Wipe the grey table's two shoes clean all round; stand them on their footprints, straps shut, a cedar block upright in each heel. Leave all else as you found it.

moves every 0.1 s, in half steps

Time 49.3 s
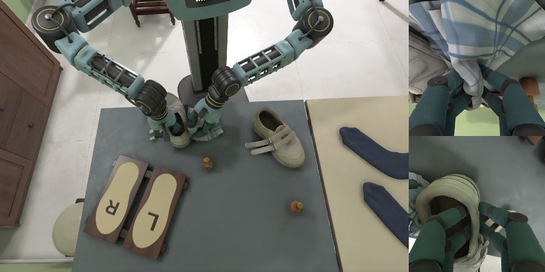C567 R460686331500600500405500468001t518490630i519508630m481508630r481493631e399610373 L484686331452582469571516431000t520504632i519490633m481496631r481509633e576634388

Lt499483492i500526487m500519490r500475487
Li500525487m500518490r500476487
hold
Lt499484491
hold
L500498500
hold
hold
L498500501
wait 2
Lt499482490i500527485m500520488r500474485
L499500506t499479487i500533480m500525483r500468480
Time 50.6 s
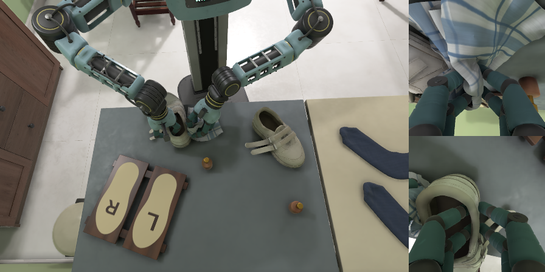C567 R460686331500600500405500468001t518490630i519508630m481508630r481493631e399610373 L484686331452582469571516431000t520504632i519490633m481496631r481509633e576634388

L493500532t499476486i500536477m500529481r500465477
L486502562t499474483i500539473m500532477r500462473
L473502586t499472481i500542469m500534473r500459469
L469500584t499471480i500543467m500535472r500458467
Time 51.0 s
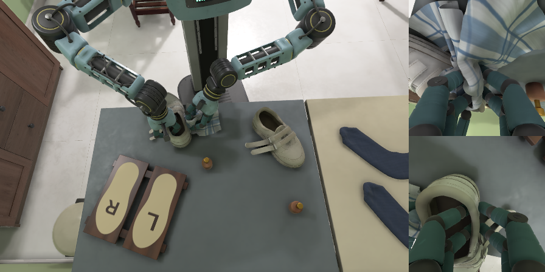C567 R460686331500600500405500468001t518490630i519508630m481508630r481494630e399610373 L482686340452582468572515432000t520504632i519490633m481497630r481510633e578635389

L483500535
L501500477
L515502432r500457467
L517500421
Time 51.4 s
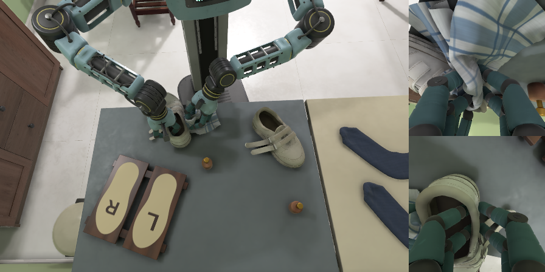C567 R459686331500600500405500468001t518491630i519508630m481508630r481494630e399610373 L483686337452582469571516432000t520504632i519490633m481498630r481510633e577636389

Rr500535472 L509500469
L497498527500500500500
L483500572
L476500579
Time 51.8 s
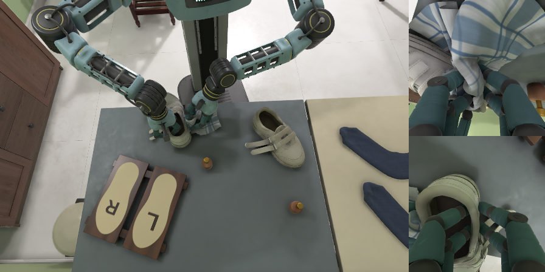C567 R459686331500600500405500468001t518490630i519508630m481508630r481494630e399610373 L482686341452582469571516432000t520504632i519490633m481498630r481511634e578636389

L486500532
L504498475r500456466
L516500429
L519500420
